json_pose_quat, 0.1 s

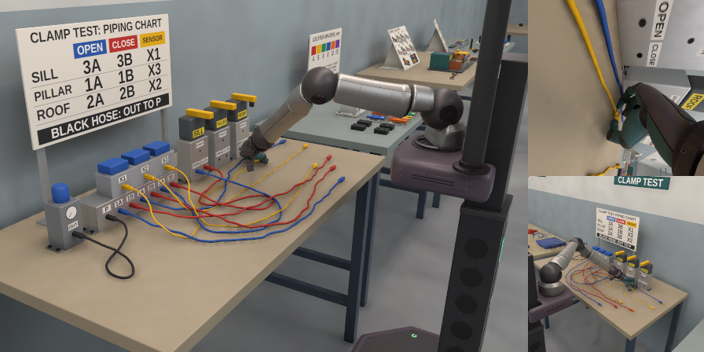R 699 -94 2, -4 -74 -67, 100 -6 0, 12, tips 16 28 106, 17 66 108, 6 43 74, -10 40 66, -21 39 59. Base. Camera -214 1517 671, 45 -82 -37, -87 -49 2
{"arm": {"position": [0.699, -0.094, 0.002], "rotation": [0.281, 0.664, 0.627, -0.295], "gripper": 0.012, "thumb": [0.016, 0.028, 0.106], "index": [0.017, 0.066, 0.108], "middle": [0.006, 0.043, 0.074], "ring": [-0.010, 0.040, 0.066], "little": [-0.021, 0.039, 0.059]}, "base": [0.000, 0.000, 0.000]}

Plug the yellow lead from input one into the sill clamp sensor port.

{"arm": {"position": [0.699, -0.093, -0.001], "rotation": [0.280, 0.663, 0.629, -0.295], "thumb": [0.017, 0.028, 0.107]}}
